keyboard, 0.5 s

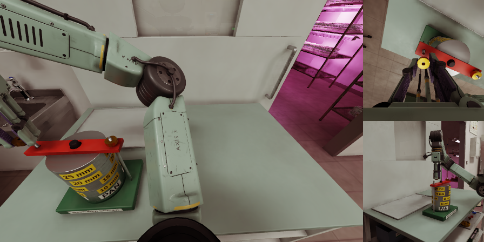R -353 205 192, 0 100 0, 89 0 46, 26. Base. Head -3 40. Camera 488, 0 64 77, 100 0 0

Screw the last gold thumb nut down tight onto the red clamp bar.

> a7 f6 w15 x26
